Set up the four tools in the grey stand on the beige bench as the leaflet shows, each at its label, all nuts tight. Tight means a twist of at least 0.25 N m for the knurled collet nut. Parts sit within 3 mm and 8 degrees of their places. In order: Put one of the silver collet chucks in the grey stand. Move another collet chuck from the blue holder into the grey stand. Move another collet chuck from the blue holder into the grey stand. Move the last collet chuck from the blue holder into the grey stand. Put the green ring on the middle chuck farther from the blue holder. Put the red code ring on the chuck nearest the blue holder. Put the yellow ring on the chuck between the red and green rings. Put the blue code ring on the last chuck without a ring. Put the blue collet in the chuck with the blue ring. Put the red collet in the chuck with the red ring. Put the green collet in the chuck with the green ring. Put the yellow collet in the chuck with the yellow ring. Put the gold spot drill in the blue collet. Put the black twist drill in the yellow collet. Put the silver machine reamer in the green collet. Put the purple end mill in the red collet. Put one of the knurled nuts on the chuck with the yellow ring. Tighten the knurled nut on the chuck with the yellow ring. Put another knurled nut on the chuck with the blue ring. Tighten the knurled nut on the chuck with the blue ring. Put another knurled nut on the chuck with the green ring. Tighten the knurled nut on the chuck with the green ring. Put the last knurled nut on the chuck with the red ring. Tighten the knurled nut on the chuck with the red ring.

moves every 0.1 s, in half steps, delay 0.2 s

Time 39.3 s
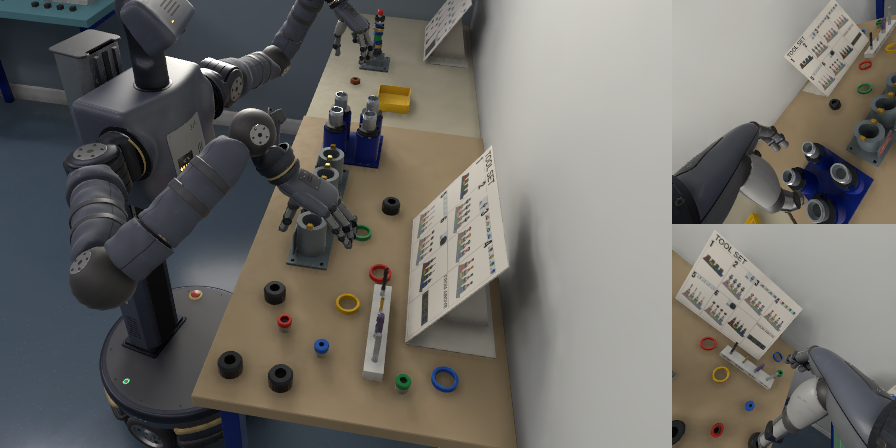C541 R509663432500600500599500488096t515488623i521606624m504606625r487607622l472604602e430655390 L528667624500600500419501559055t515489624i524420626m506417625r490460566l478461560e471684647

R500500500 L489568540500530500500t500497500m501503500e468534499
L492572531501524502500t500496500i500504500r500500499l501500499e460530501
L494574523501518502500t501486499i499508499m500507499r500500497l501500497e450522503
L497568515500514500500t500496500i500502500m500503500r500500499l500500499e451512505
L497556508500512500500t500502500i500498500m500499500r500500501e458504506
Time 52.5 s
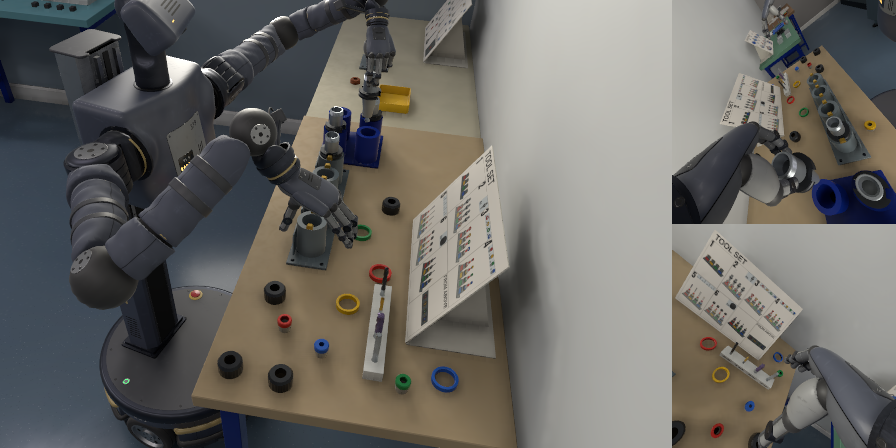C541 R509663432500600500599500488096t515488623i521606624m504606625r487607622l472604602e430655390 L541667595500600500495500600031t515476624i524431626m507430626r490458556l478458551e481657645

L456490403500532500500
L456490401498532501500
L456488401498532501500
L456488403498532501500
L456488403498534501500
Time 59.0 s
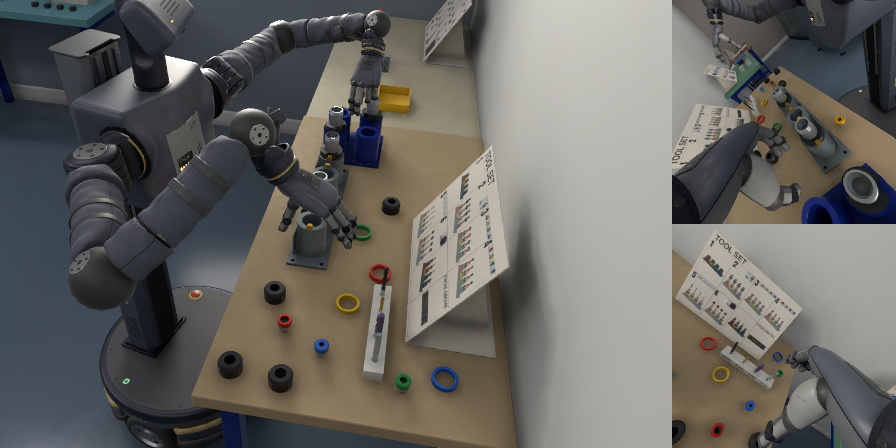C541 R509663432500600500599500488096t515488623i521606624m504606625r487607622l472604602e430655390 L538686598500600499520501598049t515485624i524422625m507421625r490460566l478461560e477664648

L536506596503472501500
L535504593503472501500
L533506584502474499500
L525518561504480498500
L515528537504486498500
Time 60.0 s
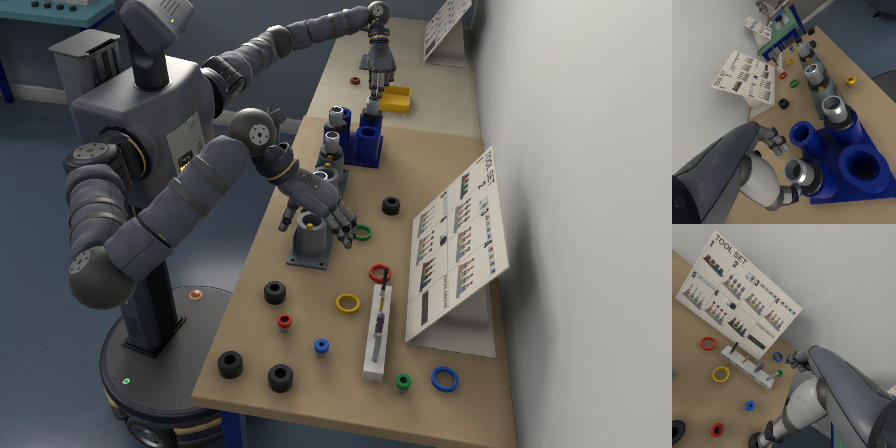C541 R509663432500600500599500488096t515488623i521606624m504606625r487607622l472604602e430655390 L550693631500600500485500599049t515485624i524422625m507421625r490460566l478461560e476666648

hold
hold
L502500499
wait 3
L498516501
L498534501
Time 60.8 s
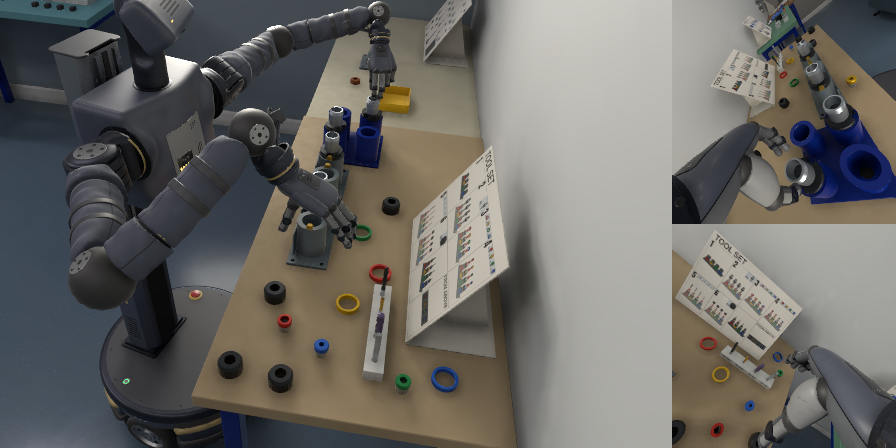C541 R509663432500600500599500488096t515488623i521606624m504606625r487607622l472604602e430655390 L550693631500600500485500599049t515485624i524422625m507421625r490460566l478461560e476666648

L500542500
L500540500
L500524500
hold
hold
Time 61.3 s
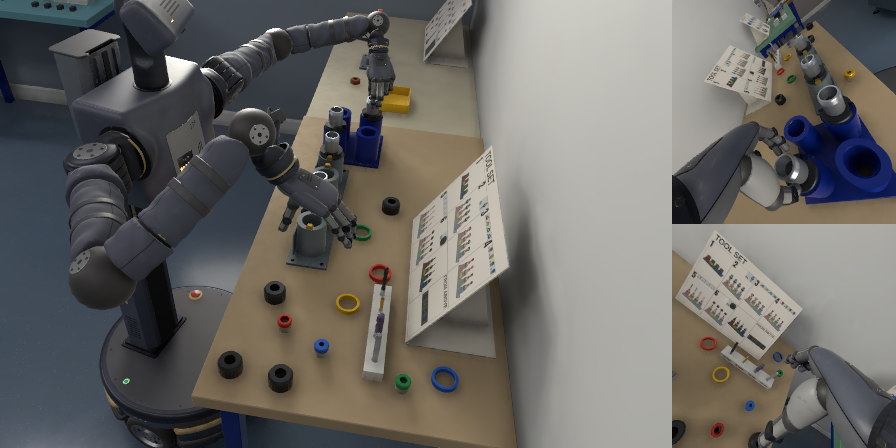C541 R509663432500600500599500488096t515488623i521606624m504606625r487607622l472604602e430655390 L550702631500600500486500599049t515485624i524422625m507421625r490460566l478461560e474669649

hold
Lt500495500i500505500m500505500
L500502500
Li500505500m500505500
L500502500t499496500i500505500m500505500
Li500505500m500505500
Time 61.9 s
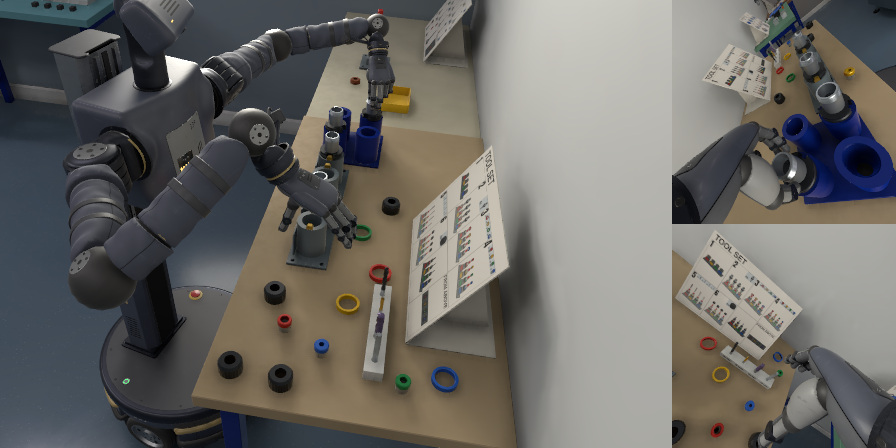C541 R509663432500600500599500488096t515488623i521606624m504606625r487607622l472604602e430655390 L550702631500600500485500599040t516481624i524426625m507425625r490460566l478461560e474669649

L498498501t500497500i500505500m500505500
Lt500495499i500504499m499503499
L500498500t502480495i499510497m499510496r500499498l501499498
L500496500t503467489i498517495m499516493r500500497
L500494500t504463486i497519494m500518493r500500497l501499497
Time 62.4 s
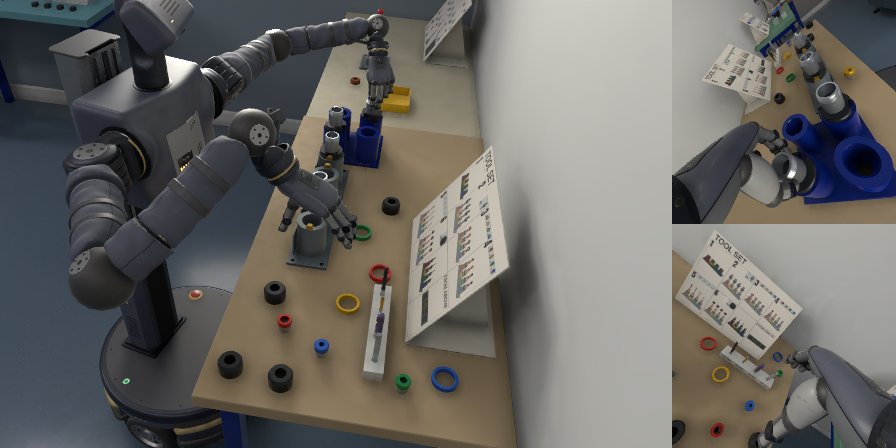C541 R509663432500600500599500488096t515488623i521606624m504606625r487607622l472604602e430655390 L550702631500600500486500599033t515478624i524430625m506430625r490460565l479461559e474669649

L500490500t504463486i497521494m500519493r500500497
L500484500r500500497l500500498
L499462498500498500500i497521493r500500497l500500498
L499434498499496498500m499519492r500500497l500500498
L498404496499494498500
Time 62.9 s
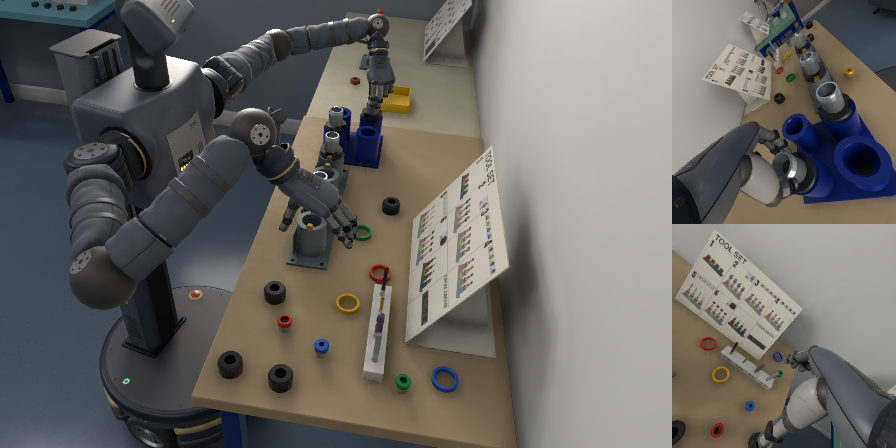C541 R509663432500600500599500488096t515488623i521606624m504606625r487607622l472604602e430655390 L550702631499600500485500599031t515477624i524431626m507431625r490460561l479460556e475669648

L496380493500492500500t505462485r500499497l500499498
L494376488502492499500
L491388478502492499500
L483414450500490500500r500499499l500499498
L473436422500490500500
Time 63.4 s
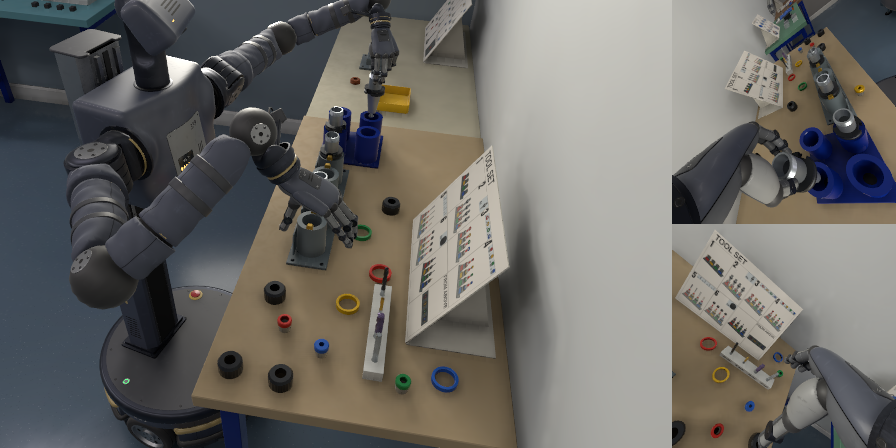C541 R509663432500600500599500488096t515488623i521606624m504606625r487607622l472604602e430655390 L550676630500600500479500598031t515477624i524431625m506431625r490459557l478459553e478660647

L466460405500490500500
L465474399500490500500r499499499
L464482397498490501500
L465484399498490501500
L465484399497492499500
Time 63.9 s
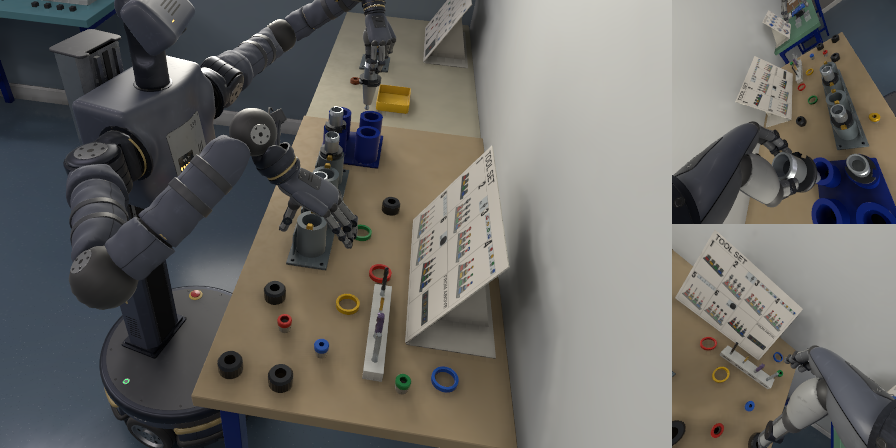C541 R509663432500600500599500488096t515488623i521606624m504606625r487607622l472604602e430655390 L543664607500600501470499595031t515477624i524431625m506431625r490458556l478458551e477662648

L464482397497492499500
L464482397498490501500
L464482397500490500500
L467482398499490498500e517462489
L467482398497490499500e519456485
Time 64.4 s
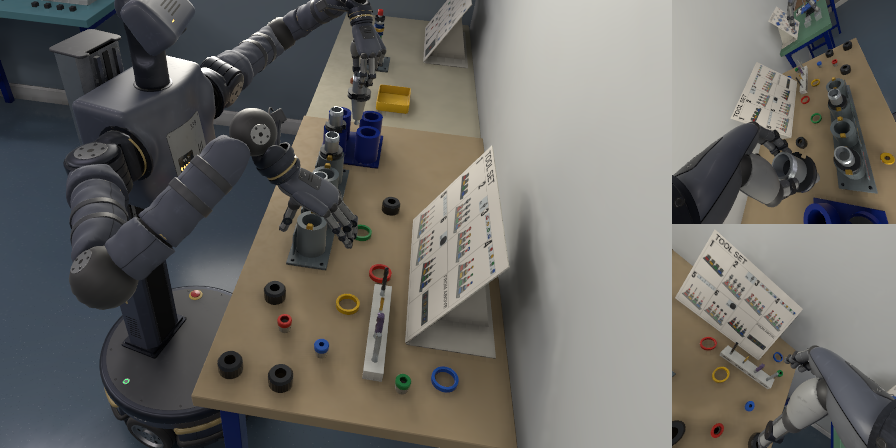C541 R509663432500600500599500488096t515488623i521606624m504606625r487607622l472604602e430655390 L533662580500600501462499592031t516477624i524431625m506431625r490458556l478458551e479656646

L467484398498490501500
L467480398497490499500
L467482398497490499500
L467482398497490499500
L468482399497490499500
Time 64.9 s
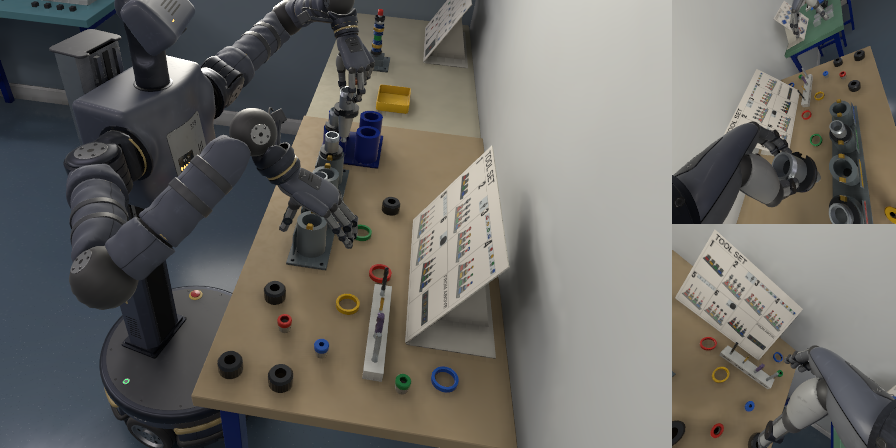C541 R509663432500600500599500488096t515488623i521606624m504606625r487607622l472604602e430655390 L524659552500600501453499588031t516477624i524431625m506431625r490458556l478458551e485639639

L468480399499490498500e525422440
L467480398499490498500e523420427
L469482397498490501500t503462484r500499500
L470488398498488501500
L469500401497486499500
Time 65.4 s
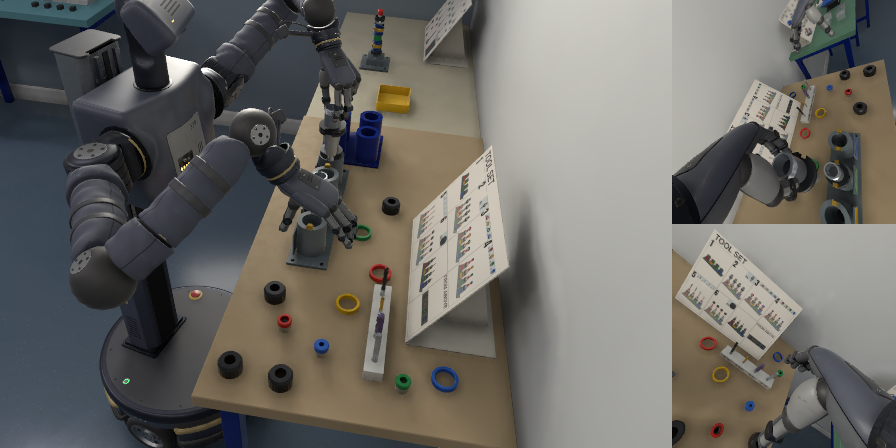C541 R509663432500600500599500488096t515488623i521606624m504606625r487607622l472604602e430655390 L515657524500600501446499584031t516477624i524431625m506431625r490458556l478458551e490617621

L473526413497488499500e510448416
L479554430497490499500e533484424
L489578456497490499500e555520445
L497592481497492499500e559542462
L502598495497492499500e551540471
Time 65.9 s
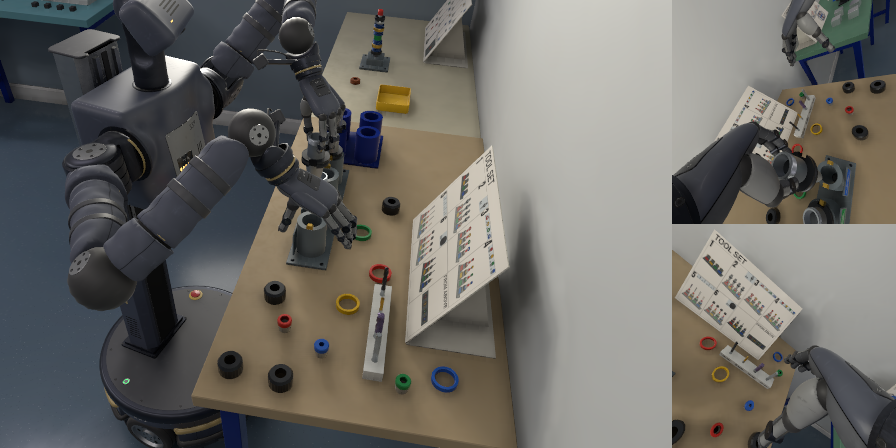C541 R509663432500600500599500488096t515488623i521606624m504606625r487607622l472604602e430655390 L507666501500600501437499578031t516477624i524431625m506431625r490457556l478458551e497608599

L500594500499492498500e538530469
L498580501499494498500t502463485
L498562501500496500500e525526478
L500530500500496500500
hold
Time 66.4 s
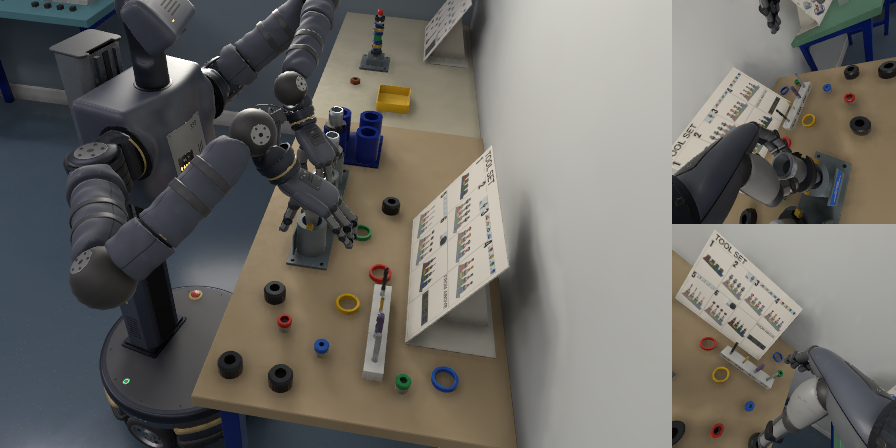C541 R509663432500600500599500488096t515488623i521606624m504606625r487607622l472604602e430655390 L507693499500600500432500574031t515477624i524431625m506431625r490457556l478458551e508617591

hold
L496492502
hold
hold
L500498500500504500500
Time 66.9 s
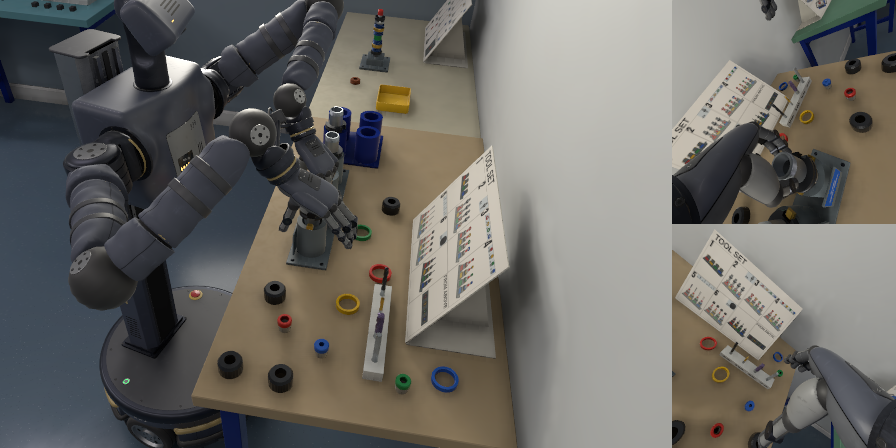C541 R509663432500600500599500488096t515488623i521606624m504606625r487607622l472604602e430655390 L507696500500600500431500573031t515477624i524431625m506431625r490457556l478458551e509618591

L497502499500506500500
L497504499e508514498
L497506499
L498506501
L498506501
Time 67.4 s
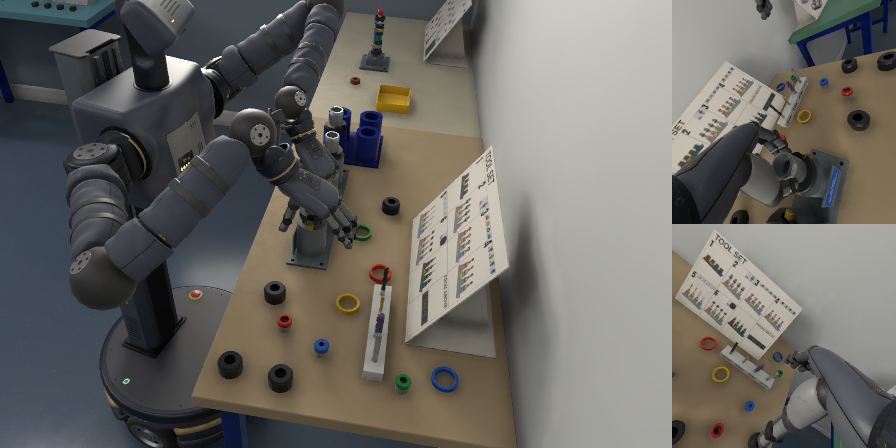C541 R509663432500600500599500488096t515488623i521606624m504606625r487607622l472604602e430655390 L507699499500600500433500575031t515477624i524431625m506431625r490457556l478458551e511620590

L498506501e507514496
L498506501
L498502501
hold
hold
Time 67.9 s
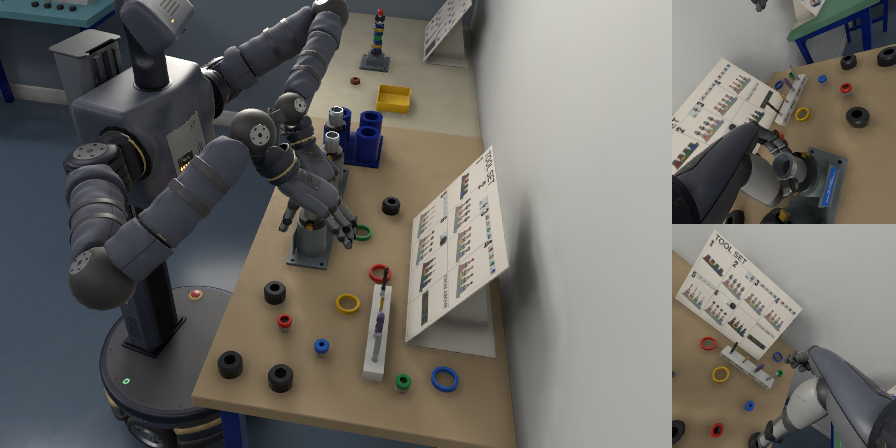C541 R509663432500600500599500488096t515488623i521606624m504606625r487607622l472604602e430655390 L507702499500600500433500575031t515477624i524431625m506431625r490457556l478458551e513623590

L498500501t501480495i498510498m500510497
L498498501t501500500i500501500m500501500
Lt500501500i500498500m500499500
L498492501t500502500i500498500m500498500
L498468501502498499500t500503499i500497499m500497499
L498442501500496500500t500507499i500493499m500493499r500501502l500501501
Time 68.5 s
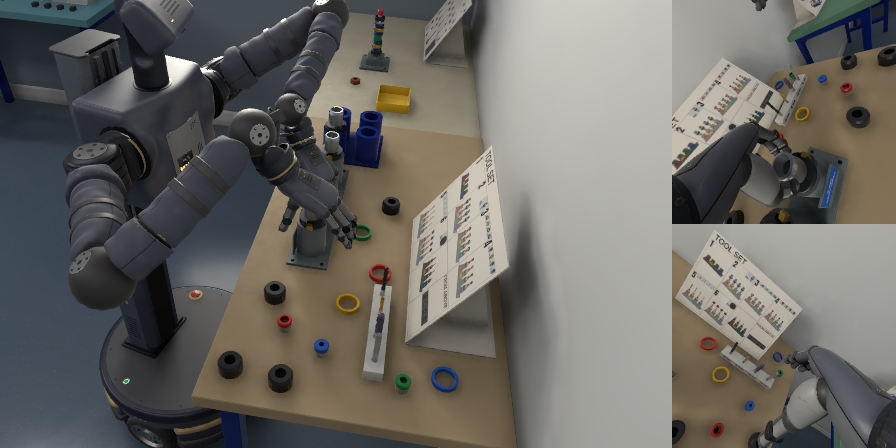C541 R509663432500600500599500488096t515488623i521606624m504606625r487607622l472604602e430655390 L507701499500600500433500575036t515479624i524428626m506429626r490457556l478458551e513623590

L502424508500494500500t500506500i500493500r500500504l501503503e470470529
L507418519500492500500t500503500i500497500m500496500r500501504l501502505e468476542
L518422538500490500500r500502506e468488560
L526428559500490500500t500498500r500502505l500500502
L532440576500490500500r500501504l500500502
